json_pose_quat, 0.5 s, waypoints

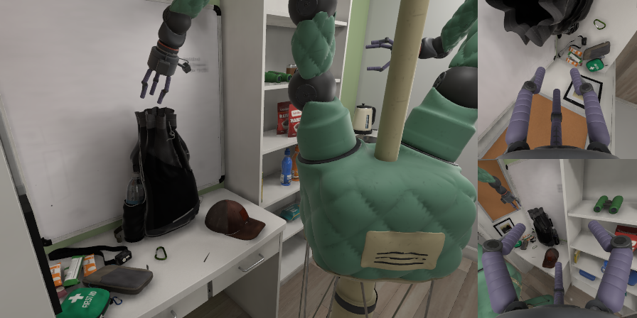R 473 -111 725, 18 98 -7, 91 -14 40, 102. L 203 652 597, 16 45 -88, -16 -87 -47, 47. Camera -683 329 706, 94 5 -34, 5 -100 0
{"right": {"position": [0.473, -0.111, 0.725], "rotation": [0.319, -0.455, -0.573, -0.602], "gripper": 0.102}, "left": {"position": [0.203, 0.652, 0.597], "rotation": [0.240, -0.964, 0.097, -0.058], "gripper": 0.047}}

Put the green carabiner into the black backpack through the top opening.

{"left": {"position": [0.126, 0.645, 0.502], "rotation": [0.207, -0.971, 0.072, -0.095], "gripper": 0.025}}
